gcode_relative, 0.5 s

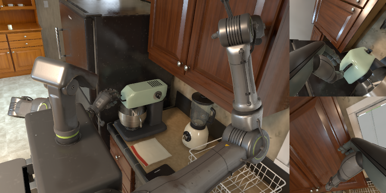R 655 35 1781, 36 82 -44, 93 -28 24, 114, tips 18 -13 147, 25 124 148, 5 125 149, -15 125 145, -33 123 122. L 467 642 1219, 80 47 -36, -41 0 -91, 27, tips 18 -33 148, 25 -77 149, 5 -78 149, -15 -78 145, -33 -80 130. Camera -24 -520 1965, 45 74 -50, 87 -49 6

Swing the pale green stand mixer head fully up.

T1 G91 G1 X0.4 Y0.2 Z-0.1
T2 G91 G1 X30.6 Y16.2 Z-14.8 A0.0 B0.0 C0.0 S19.2
T2 M100 (thumb) 0.2 -5.3 -0.4
T2 M100 (index) 0.0 3.6 -0.3
T2 M100 (middle) 0.0 1.4 0.0
